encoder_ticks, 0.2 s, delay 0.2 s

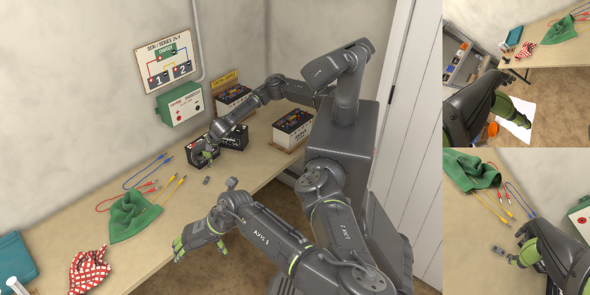R joints 82 31 -102 88 48 -56 70, 583 -116 102, -1 0 -100, 100 8 -1, 29, tips 15 16 125, 15 77 126, 6 43 74, -10 40 66, -21 39 59. L joints 60 118 -49 142 81 -63 53, 299 401 305, -1 1 -100, -96 -29 1, 96, tips 15 12 123, 21 -106 124, 4 -106 125, -13 -107 122, -28 -104 102. Torso joints 450. Base. Camera -21 816 1040, 37 -70 -61, -91 -40 -10
2982,2406,884,3052,2594,1415,2842,29,15,16,125,15,77,126,6,43,74,-10,40,66,-21,39,59,2731,3392,1489,3666,2964,1327,2647,96,15,12,123,21,-106,124,4,-106,125,-13,-107,122,-28,-104,102,450,0,0,2048

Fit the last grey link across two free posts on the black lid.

2928,2385,862,3008,2531,1460,2877,29,15,16,125,15,77,126,7,43,74,-10,40,65,-21,39,59,2732,3392,1494,3664,2971,1324,2643,96,15,12,123,21,-106,124,4,-106,125,-13,-107,122,-28,-104,102,447,0,0,2048
